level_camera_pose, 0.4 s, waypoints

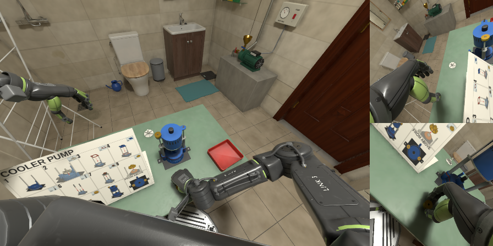R -23 642 154, 0 100 -1, -63 1 78, 18, tips 15 29 124, 25 64 126, 6 59 125, -10 43 56, -22 42 51. L -375 324 316, 0 100 -1, -43 0 -90, 60, tips 15 -9 125, 21 -85 126, 4 -84 125, -12 -85 122, -27 -87 109. Base. Head 11 50. Camera 662, 0 77 64, 100 0 0
R494661288500600499437501578018t500500500i500500500m500500500r500500500l500500500 L406581329500600499457500410060t500500500i500500500m500500500r500500500l500500500 B500500500 E500500

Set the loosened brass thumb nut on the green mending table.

R494661288500600499437500578003t502515496i497488496m500496498l501499501 E499500
